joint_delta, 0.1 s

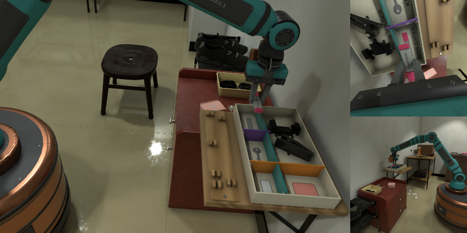R joints -5 35 77 0 68 -83, 966 83 714, 0 1 -100, -100 4 0, 23. Base. Camera 691 -646 1209, 3 78 -63, 100 3 8

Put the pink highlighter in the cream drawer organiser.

R517491530501480464477 B500500500
